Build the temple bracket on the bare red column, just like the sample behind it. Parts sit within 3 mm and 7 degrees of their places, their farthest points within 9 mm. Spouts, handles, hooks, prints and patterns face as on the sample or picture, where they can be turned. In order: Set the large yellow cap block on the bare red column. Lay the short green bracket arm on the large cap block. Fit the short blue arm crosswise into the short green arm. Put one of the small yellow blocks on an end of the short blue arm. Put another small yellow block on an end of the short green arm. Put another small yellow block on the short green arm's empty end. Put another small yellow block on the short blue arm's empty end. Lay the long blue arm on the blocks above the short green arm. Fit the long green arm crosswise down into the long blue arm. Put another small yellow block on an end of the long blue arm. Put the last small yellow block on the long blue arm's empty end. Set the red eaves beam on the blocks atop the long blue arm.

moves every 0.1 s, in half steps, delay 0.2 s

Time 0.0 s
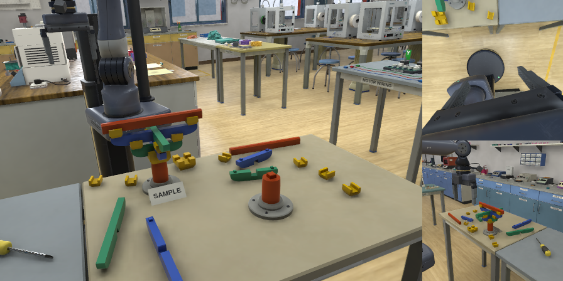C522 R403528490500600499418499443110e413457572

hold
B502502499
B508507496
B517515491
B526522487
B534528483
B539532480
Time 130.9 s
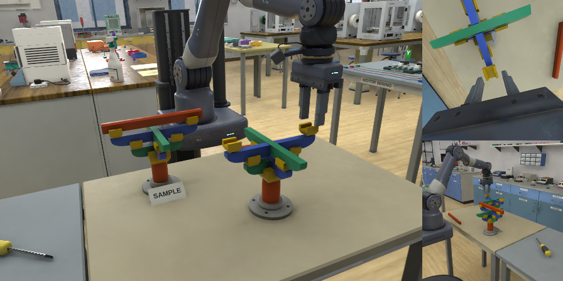C522 R560555421500600500463500593042e516473489

R517522595
R509530602500504500492
R503534598
R497536598
R493538599502504500500
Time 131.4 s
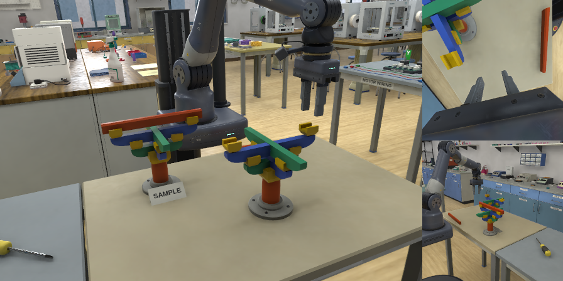C522 R565560445500600500466500594036e515466503

R489538595
R485542595500504498500
R480544592500504498500
R476548590
R472552586500502500500
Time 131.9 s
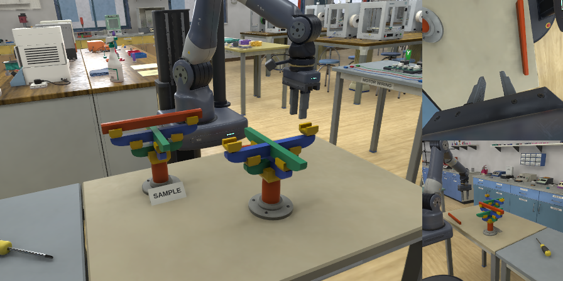C522 R563572470500600500469501595034e511462514

R466556583500504500500
R463558567
R462560551502502500500
R466554534
R477540516
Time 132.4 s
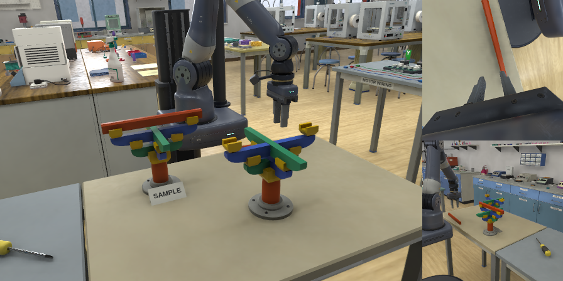C522 R555587491500600499471501596034e513461517

R488524505
R496510500
hold
hold
hold
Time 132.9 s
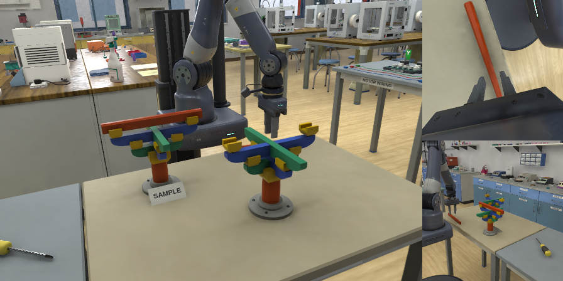C522 R551595495500600500472500596034e516463515

hold
hold
R498500498
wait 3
R488504495
R477512490500502500492
R479528491
R488542497
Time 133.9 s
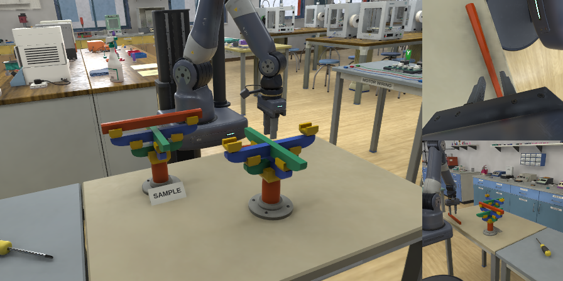C522 R548597493500600500473500596026e516463514

R494536500
R498520500
R498508500
hold
hold
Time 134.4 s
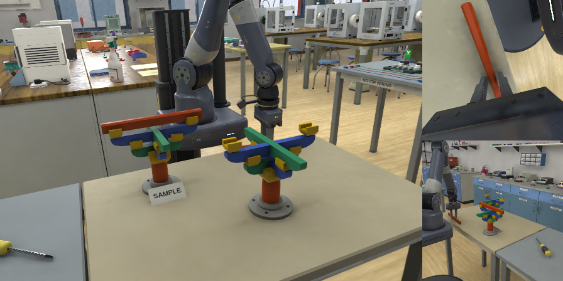C522 R547604493500600500473500596026e523467509

R500500500500500500474
hold
hold
hold
hold
hold
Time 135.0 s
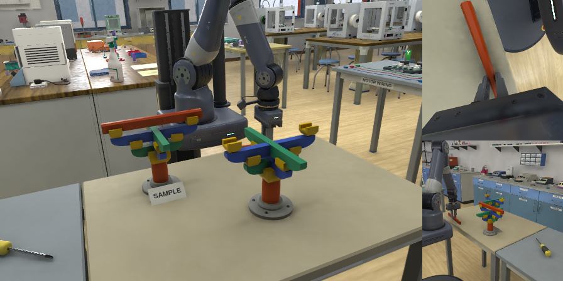C522 R548604493500600500473500596015e523467509

R498482498
R498462494
R497440480
R493424464500498500500
R490418449
R491418436500496500500
R491422428
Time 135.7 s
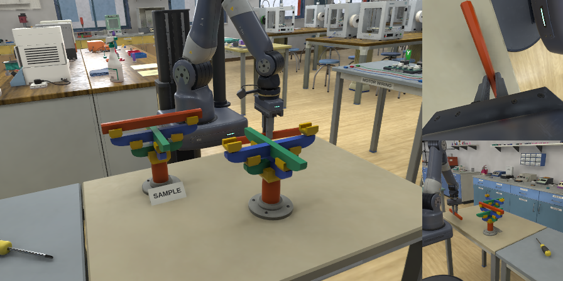C522 R546588486500600500472500596015e509461516

R489428425500496500500
R486432419
R486438415498496500500
R488444413
R487448409500496502500
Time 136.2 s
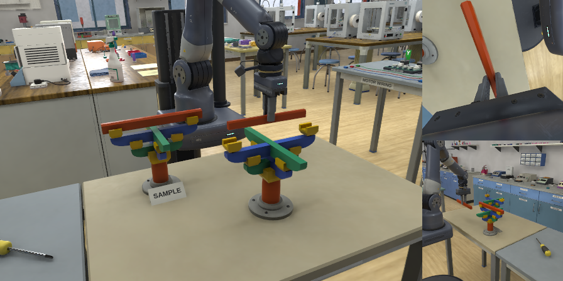C522 R544570467501600501469500595015e501459516

R485454407
R485456403500496500500
R485462401
R485470401498498500500
R485476399498496500500
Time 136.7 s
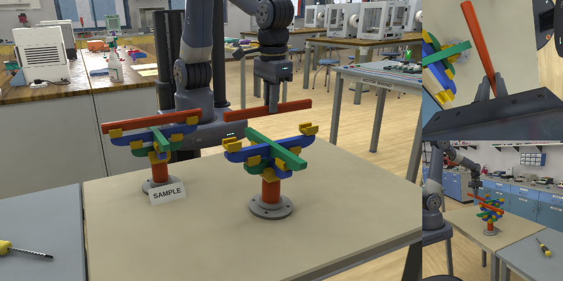C522 R540556439500600501465499594015e503462505

R485484401
R485494405500498500500
R486502419
R490510445
R494516470
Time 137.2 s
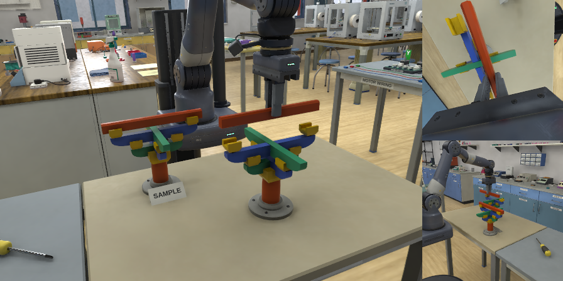C522 R536552413500600501463499593015e506471487

R499512488
hold
hold
hold
hold
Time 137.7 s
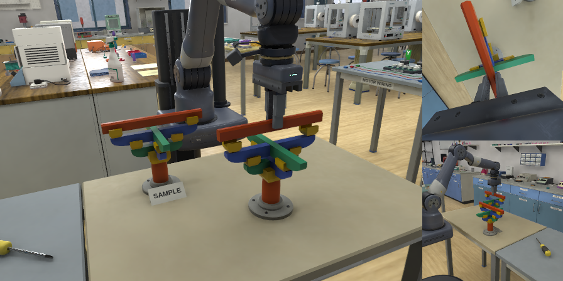C522 R536555409500600500463500593015e507473484

hold
R498498504
hold
hold
R498498502
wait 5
R502500502
R504504504
R504510502
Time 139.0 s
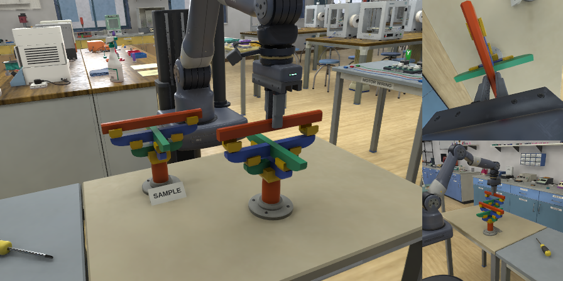C522 R536555409500600500463500593015e507473484

R500512502
R498512502
R498510502
R498512502
R498512502
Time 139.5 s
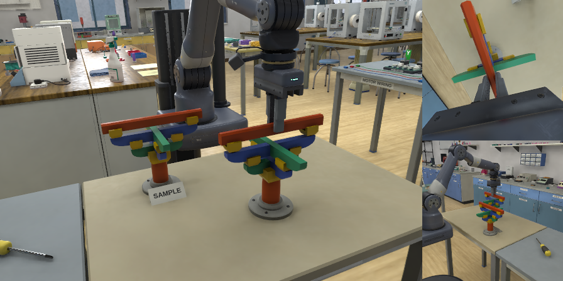C522 R537558409500600500463500593015e507474483

R498514502
R498518502500498500500
R498518502
hold
hold
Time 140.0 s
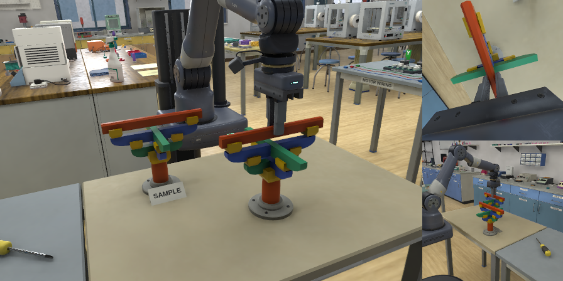C522 R537559410500600500463501593015e507474483

R498508500
R498502500502500502511
R498500502
hold
hold
R498496500
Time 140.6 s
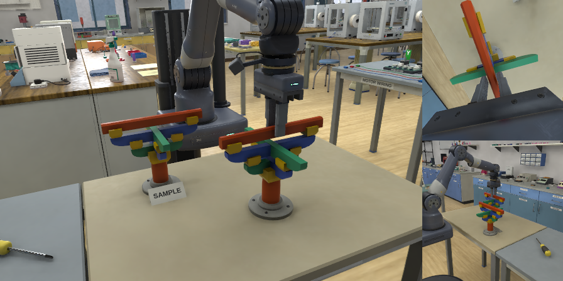C522 R537559409500600501463499593026e507474483

R498484500
R498472500
R498466502
R496470500500500498474
R494482500
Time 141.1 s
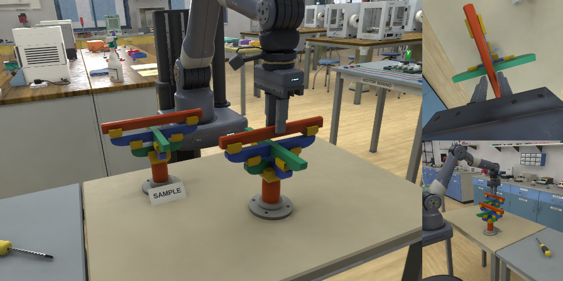C522 R537555409500600500462500593026e507473484

R492494499
R490502499
R490504499
R494508498
R498510500
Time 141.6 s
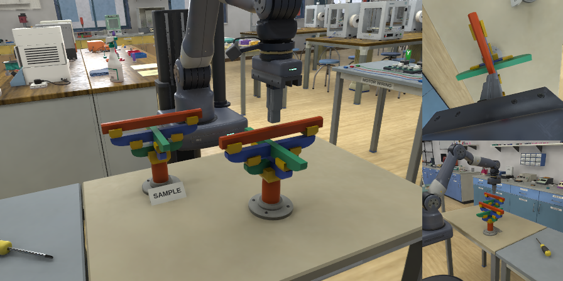C522 R535553409500600500462500593000e506473484

R498512502
R498512502
R498512502
R498516502
R498520502500500502500
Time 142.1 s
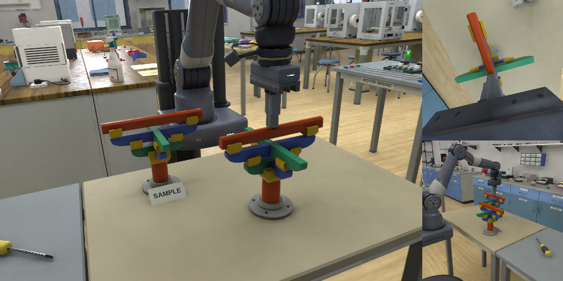C522 R535555409501600500462500593000e506473484

R498524502
R498526502
hold
hold
hold
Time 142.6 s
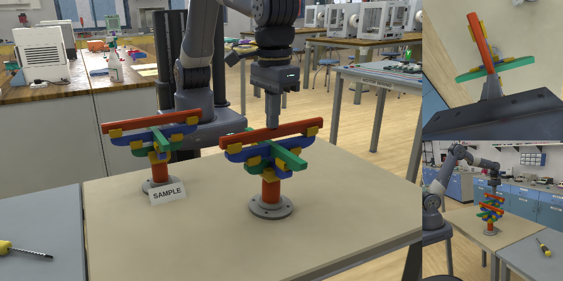C522 R535556409500600499462501593000e506473484

R498514500
R496506500
R494506500
R494506498
hold
R496506500
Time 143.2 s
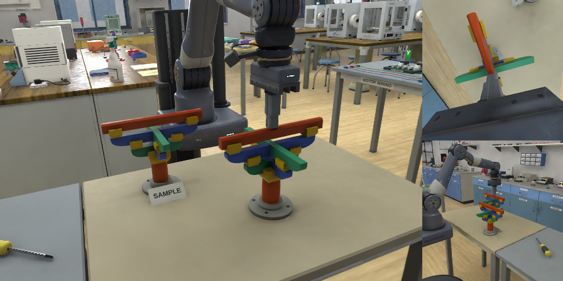C522 R534556409500600500462500593000e506473484

hold
hold
R496502500
R496500500
R498494500
R498484502
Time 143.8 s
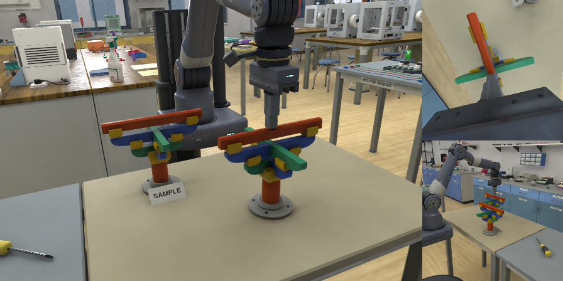C522 R534555408500600500462500593000e506473484

R498472502
R498460502500500500540
R500438500500500500540
R500418500500500500540
R498414500500500500540
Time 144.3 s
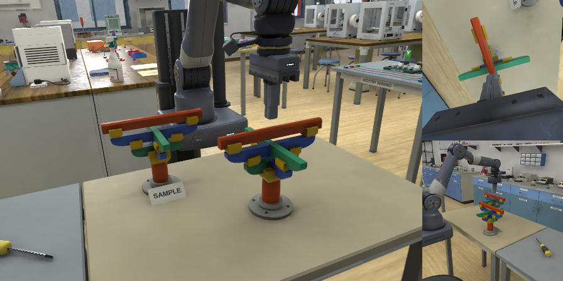C522 R534544408500600500462500593013e505472485

R498418500500500500540
R498438500500500500534
R500462502
R498484502
R498494502
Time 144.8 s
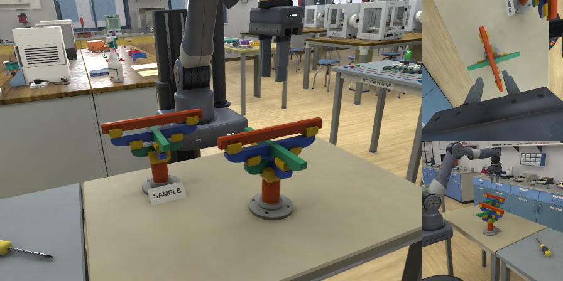C522 R534528409500600500462500593058e505471487

hold
hold
hold
hold
hold
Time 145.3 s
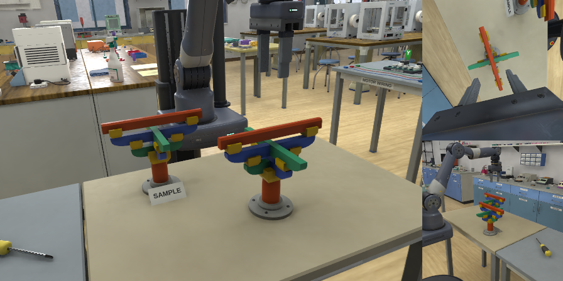C522 R534528409500600500462500593060e505471487

hold
hold
hold
hold
hold
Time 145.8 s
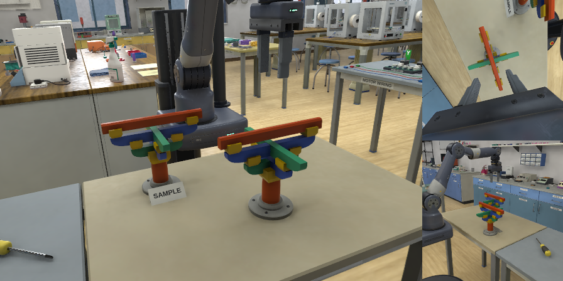C522 R534528409500600500462500593060e505471487

done
